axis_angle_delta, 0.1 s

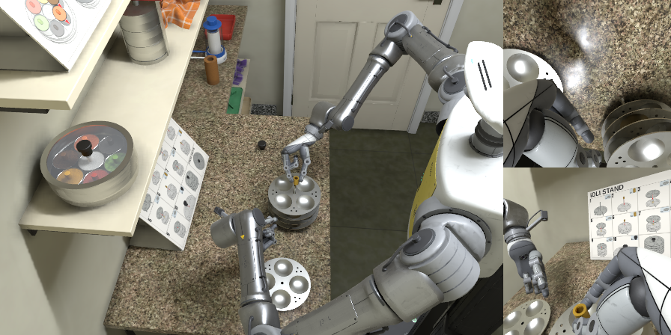R 478 -147 1042, -32 71 -62, 91 41 0, 4, tips 16 36 134, 17 64 136, 7 48 68, -11 47 60. L 490 18 1000, -36 -90 -24, 7 -29 96, 3, tips 16 -36 134, 17 -65 136, 7 -47 80, -11 -44 71. Base. Camera 221 687 2141, 28 -57 -77, -92 -40 -4

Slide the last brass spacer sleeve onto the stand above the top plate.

right position: 0.1 0.1 -0.2; gripper: 0.0; thumb: 0.0 1.5 -0.5; index: 0.2 -1.4 -0.4; middle: 0.0 0.0 0.1; ring: 0.0 0.0 0.0
left position: 0.1 0.0 0.0; thumb: 0.0 0.1 0.0; index: 0.0 0.0 0.0; middle: 0.0 0.0 0.0; ring: 0.0 0.0 0.0
base: 0.0 0.0 0.0
